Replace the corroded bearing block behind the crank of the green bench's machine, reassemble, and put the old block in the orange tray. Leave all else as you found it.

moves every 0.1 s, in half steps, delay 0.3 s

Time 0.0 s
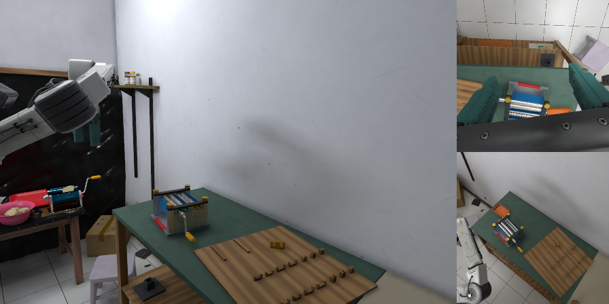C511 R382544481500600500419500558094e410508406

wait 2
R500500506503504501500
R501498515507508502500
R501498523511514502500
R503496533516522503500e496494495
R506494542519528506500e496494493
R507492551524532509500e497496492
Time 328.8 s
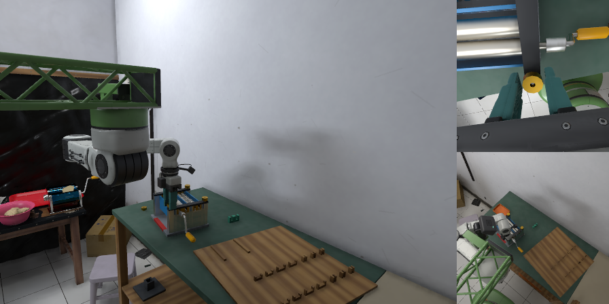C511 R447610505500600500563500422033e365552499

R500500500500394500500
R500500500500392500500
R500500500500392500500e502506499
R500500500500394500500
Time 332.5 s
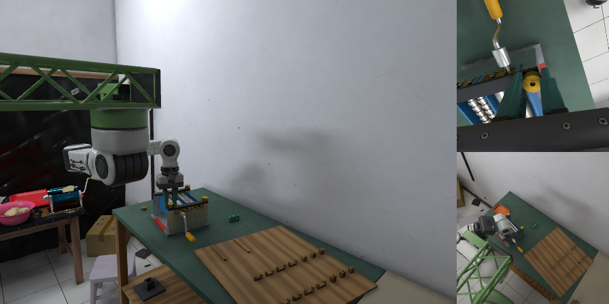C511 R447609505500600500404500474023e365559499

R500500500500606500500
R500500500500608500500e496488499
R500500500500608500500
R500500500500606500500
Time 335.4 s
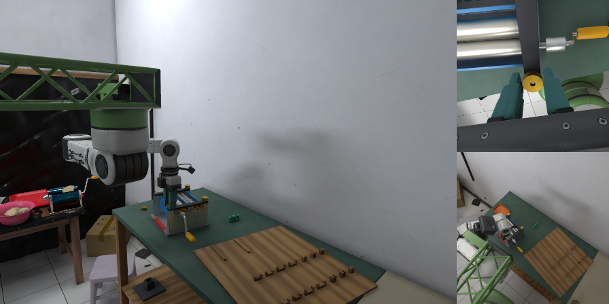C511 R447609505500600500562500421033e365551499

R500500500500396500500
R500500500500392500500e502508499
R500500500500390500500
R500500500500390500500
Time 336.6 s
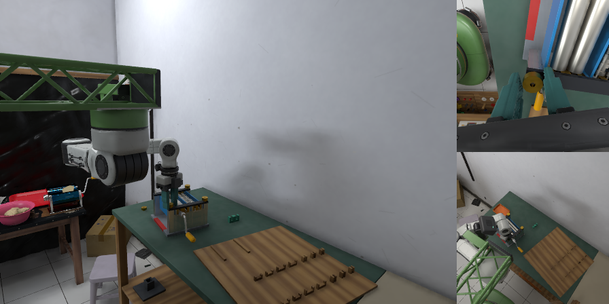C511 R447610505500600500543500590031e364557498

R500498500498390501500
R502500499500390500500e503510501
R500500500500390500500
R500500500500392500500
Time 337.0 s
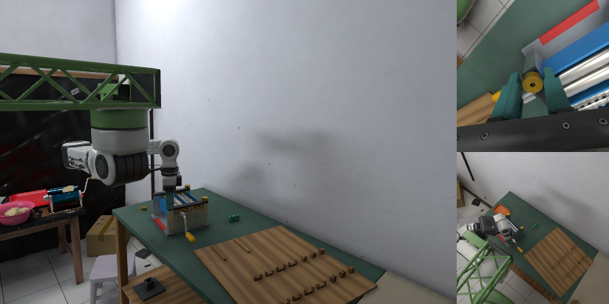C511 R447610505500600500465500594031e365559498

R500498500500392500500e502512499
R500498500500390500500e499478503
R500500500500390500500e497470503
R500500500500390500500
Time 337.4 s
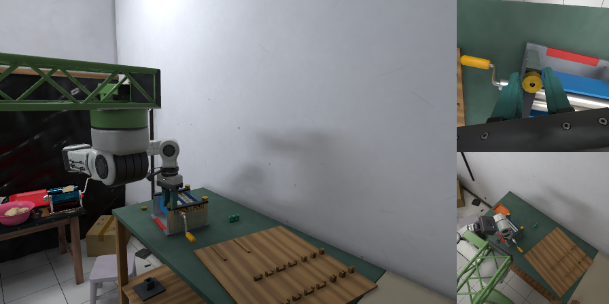C511 R447610505500600500408500539031e365562498

R499500498500392500500
R500500500500392500500e500510500
R500500500500390500500
R500498500500398500500
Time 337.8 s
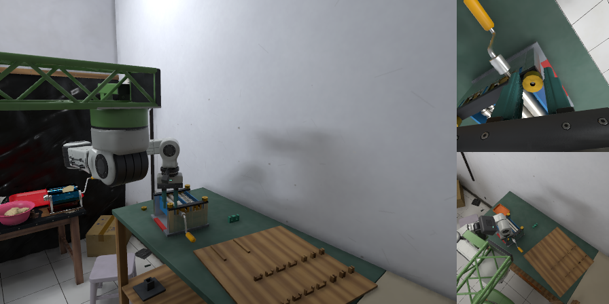C511 R447610505500600501408500461031e365560498

R500498500500436500500
R500500500500476500500
hold
R499500498500500500469
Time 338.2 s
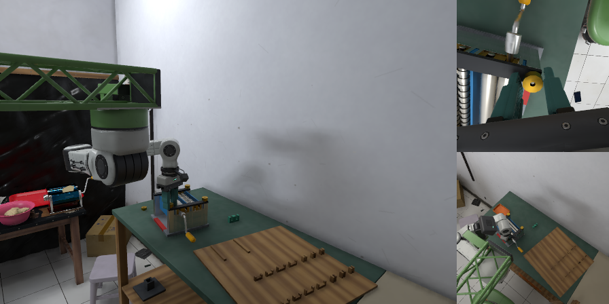C511 R447609505499600500459500409031e366562498

hold
hold
hold
hold
hold
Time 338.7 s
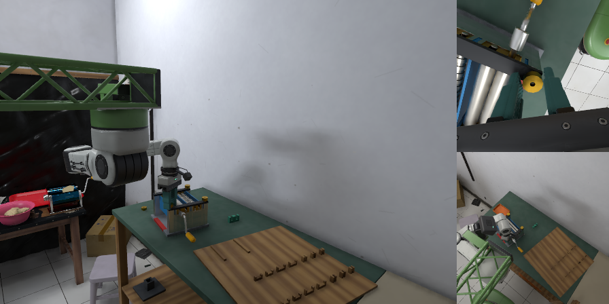C511 R447610505499600500463500407028e366562498

R500498500500508500500
R500498500500544500500
R500498500500584500500e501484502
R500498500500606500500
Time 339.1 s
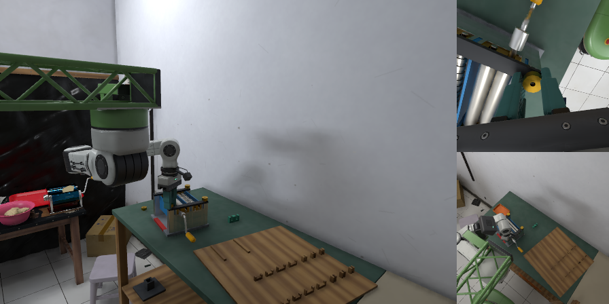C511 R447610505499600500463500407025e366562498

R500498500500610500500
R500498500500610500500e498484501
R500498500500608500500
R500498500500608500500
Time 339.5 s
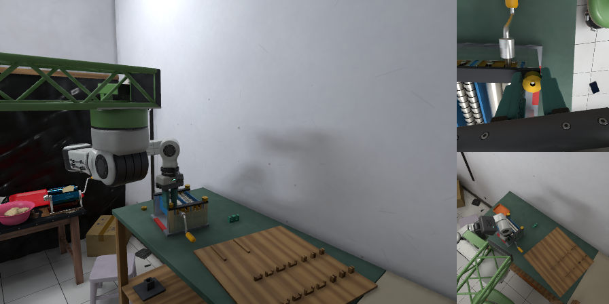C511 R447610505500600501416500446025e365560498

R500498500500610500500e498484501
R500498500500610500500
R500498500500610500500
R500498500500610500500e498486501
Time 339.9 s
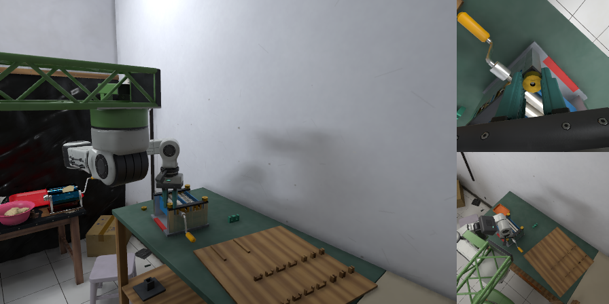C511 R447610505500600501403500522025e365557499

R500498500500608500500
R500498500500608500500
R500498500500610500500
R500498500500610500500e498486501
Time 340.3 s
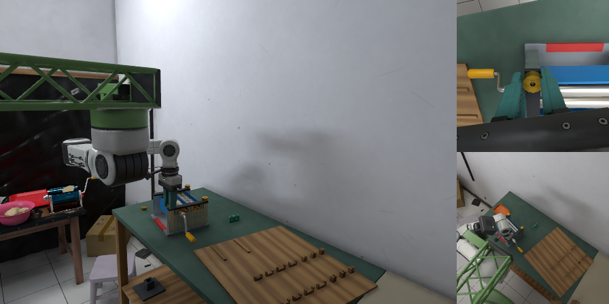C511 R447610505500600500449500586025e365554499

R500498500500610500500
R500498500500610500500
R500498500500610500500e498492501
R500498500500608500500
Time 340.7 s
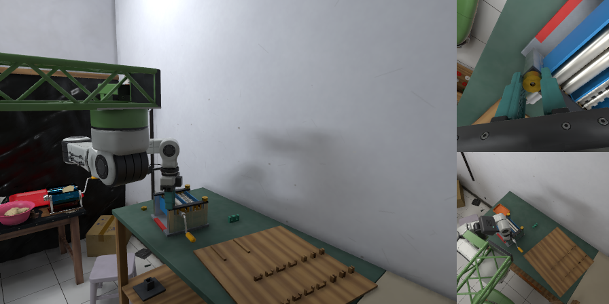C511 R447610505500600500526500596025e365552499

R500498500500608500500
R500498500500610500500e500510500
R500498500500610500500
R500498500500610500500
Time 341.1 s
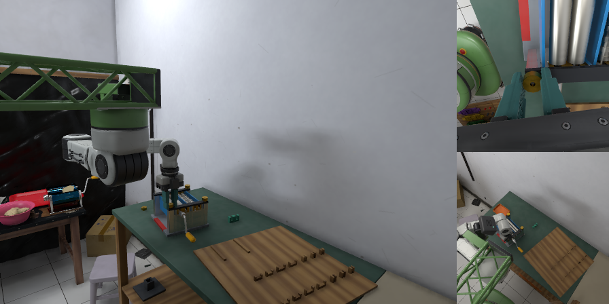C511 R447610505500600500588500548025e365551499

R500498500500610500500e501488502
R500498500500610500500
R500498500500602500510e500508500
R500498500500564500506
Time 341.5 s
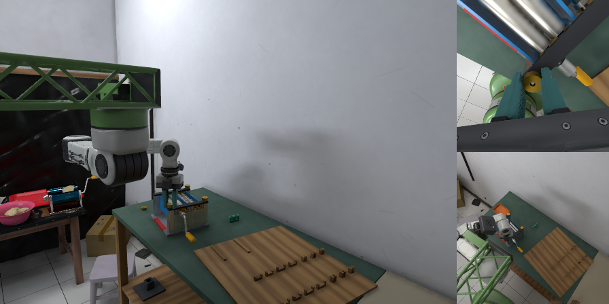C511 R447610505500600500595500469025e365552499

R500498500500524500500
hold
hold
R500498500
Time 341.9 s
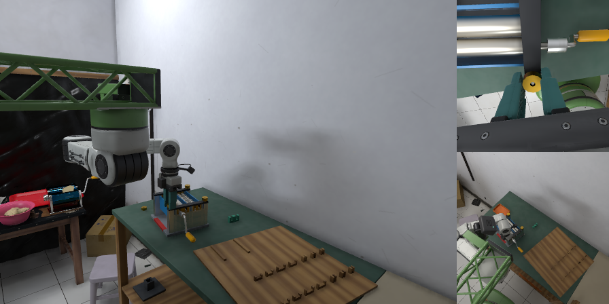C511 R447610505499600500562500422025e365553499

hold
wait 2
R500500500500456500500
R500500500500410500500
R500500500500392500500
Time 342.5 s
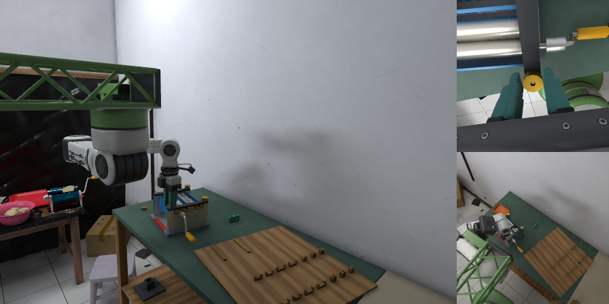C511 R447609505499600500562500422031e365552499

R500500500500390500500e499510498
R500500500500390500500
R500500500500392500500
R500498500500392500500e502508499
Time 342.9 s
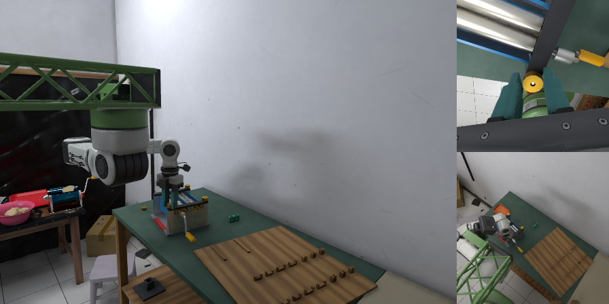C511 R447610505500600499596500472031e365555499

R499498498500390500500
R499500498500390500500
R500500500500390500500e502508499
R502500499500392500500
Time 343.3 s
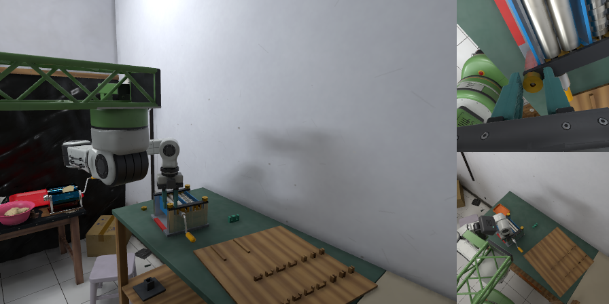C511 R447610505500600500587500550031e365557498

R502498499500392500500
R500500500500390500500
R498500501500390500500e504510499
R500500500500390500500
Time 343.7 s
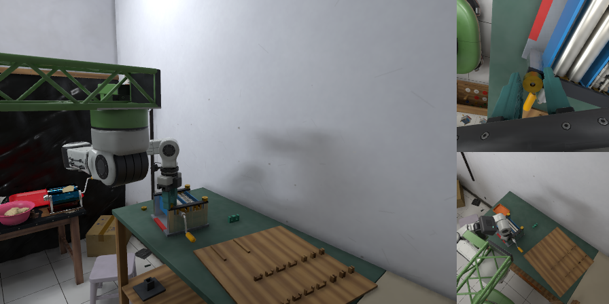C511 R447610505501600500524500597031e365560498

R500498500498392501500e497478503
R500500500498392501500e495470504
R500498500500390500500
R502500499500390500500
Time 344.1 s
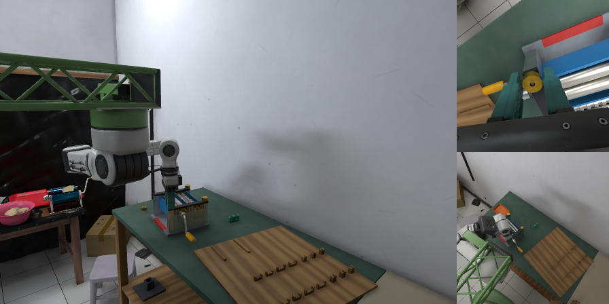C511 R447610505501600501446500584031e365560498

R500500500500390500500e502512499
R500500500500390500500
R499498498500392500500e500502500
R500500500500392500500e494476502
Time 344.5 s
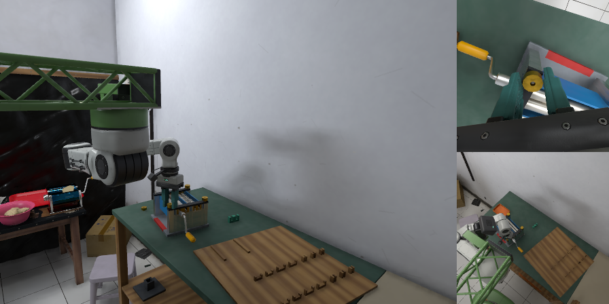C511 R447610505500600500402500520031e365560498

R500500500500390500500
R500498500500390500500e503498501
R499500498500398500500
R498500501500436500500
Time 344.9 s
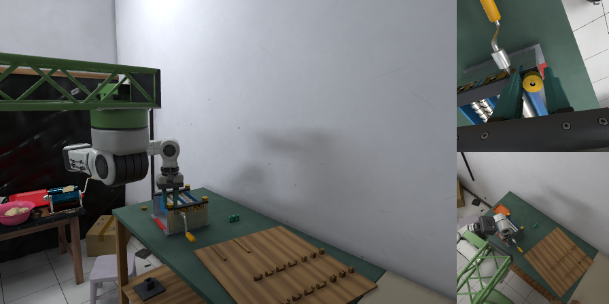C511 R447610505499600501418500443031e365558499

R500500500500476500500
hold
R500498500500500500469
R500498500
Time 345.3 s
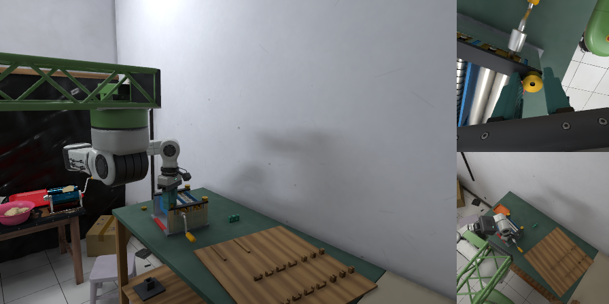C511 R447610505499600500463500407031e365560498

hold
hold
hold
R500500500
R500500500500508500500
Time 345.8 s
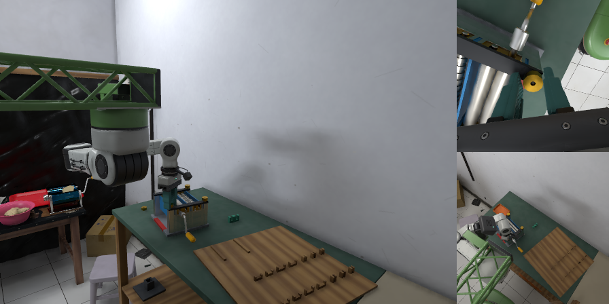C511 R447609505499600500464500407026e365560499

R500500500500546500500e498490501
R500500500500586500500
R500500500500604500500
R500500500500608500500e498486501
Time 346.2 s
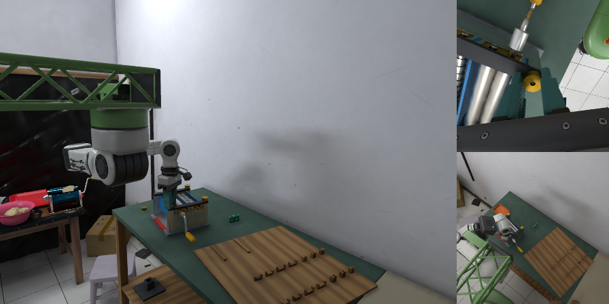C511 R447609505499600500458500409025e365559499

R500500500500610500500
R500500500500610500500
R500500500500610500500e496488499
R500500500500608500500
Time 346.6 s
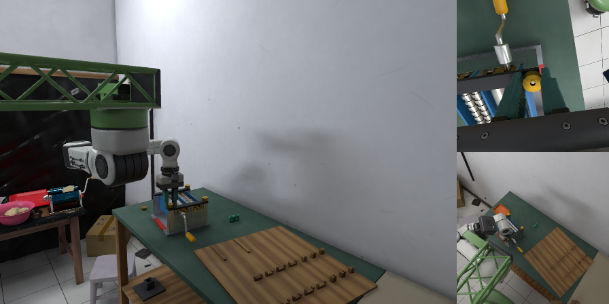C511 R447610505499600500407500463025e365556499

R500500500500608500500
R500500500500610500500e496486499
R500500500500610500500
R500500500500610500500
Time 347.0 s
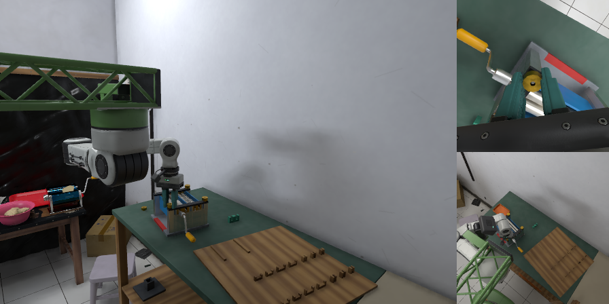C511 R447610505500600501409499541025e365555499

R500500500500610500500
R500500500500608500500e500490500
R500500500500608500500
R500500500500610500500
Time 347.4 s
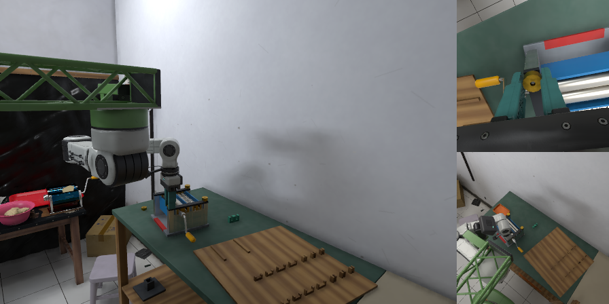C511 R447610505500600501467500594025e365553499

R500500500500610500500
R500498500500610500500
R500498500500610500500
R500498500500610500500
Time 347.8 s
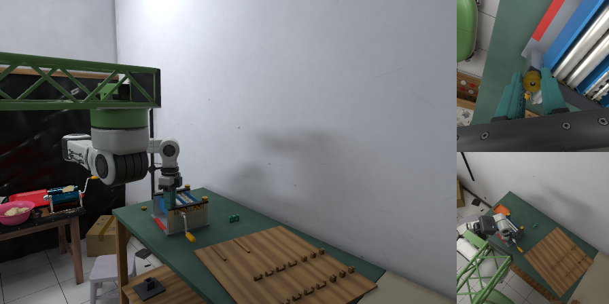C511 R447610505500600500545500589025e364551499

R500500500500610500500
R500500500500610500500
R500500500500610500500
R499500498500606500500e497512499
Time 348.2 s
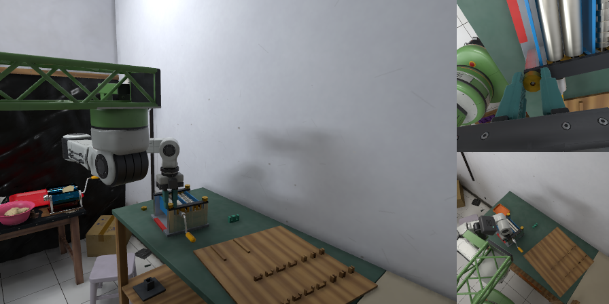C511 R447610505500600500595500530023e365551499

R499500498500570500500
R500500500500528500500
hold
hold
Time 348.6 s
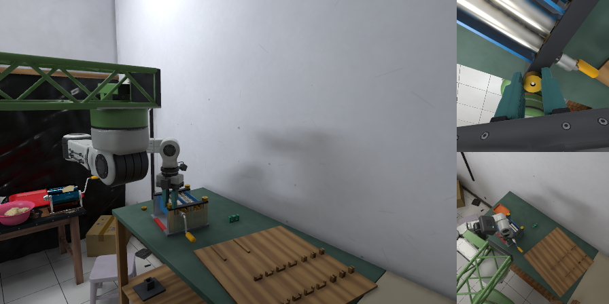C511 R447610505500600500591500457026e365552499

R500500500500546500500
R500500500500582500500
R500498500500564500500
hold
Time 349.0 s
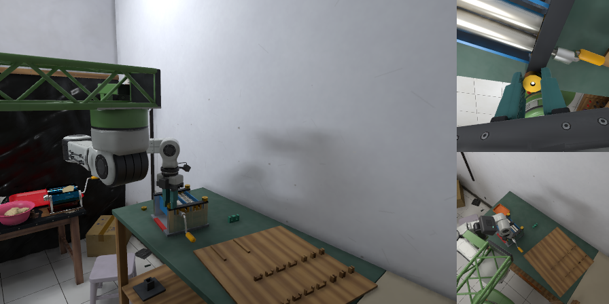C511 R447610505500600500586500449025e365552499

hold
hold
hold
hold
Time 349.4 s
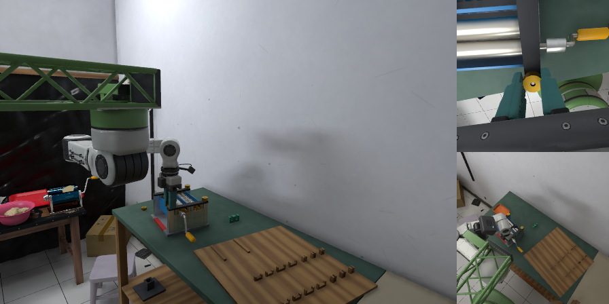C511 R447610505500600500563500422024e365552499

R497498499
hold
hold
R497498499500502500510
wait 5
R501488502500498500500
